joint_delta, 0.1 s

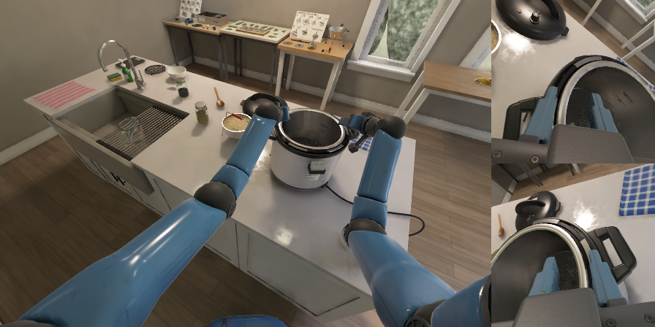R joints 25 38 86 25 -72 1, 750 -433 1215, 83 5 -55, -18 -92 -35, 40. L joints -29 58 48 -1 -49 25, 809 -177 1219, 74 -38 -56, -23 -92 33, 40. Torso joints 791. Base. Head -2 48. Camera 109 -3 1715, 67 -3 -74, -4 -100 0

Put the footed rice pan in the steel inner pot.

R500500506500495502500 L500496514500490500500 B500500500
